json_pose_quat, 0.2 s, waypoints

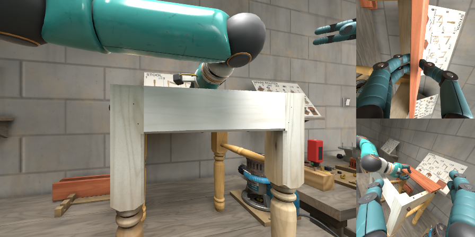R 459 -323 1267, 55 84 5, 76 -51 40, 126, tips 0 -75 146, 12 74 147, -12 74 146. L 625 -53 1162, 96 19 -21, 21 4 98, 9, tips 0 13 145, 12 -13 146, -12 -14 146. Base. Head -1 0. Camera 198 -1 1093, 100 -1 0, -1 -100 0
{"right": {"position": [0.459, -0.323, 1.267], "rotation": [0.206, -0.526, -0.447, -0.693], "gripper": 0.126, "thumb": [0.000, -0.075, 0.146], "index": [0.012, 0.074, 0.147], "middle": [-0.012, 0.074, 0.146]}, "left": {"position": [0.625, -0.053, 1.162], "rotation": [0.398, 0.493, 0.602, 0.486], "gripper": 0.009, "thumb": [0.000, 0.013, 0.145], "index": [0.012, -0.013, 0.146], "middle": [-0.012, -0.014, 0.146]}, "base": [0.000, 0.000, 0.000], "head": [-0.015, 0.000]}

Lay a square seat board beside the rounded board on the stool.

{"right": {"thumb": [0.000, -0.074, 0.146], "index": [0.012, 0.074, 0.146]}, "left": {"position": [0.624, -0.054, 1.158], "rotation": [0.396, 0.495, 0.603, 0.484], "gripper": 0.000, "thumb": [0.000, -0.013, 0.132], "index": [0.012, 0.011, 0.133], "middle": [-0.012, 0.011, 0.134]}}
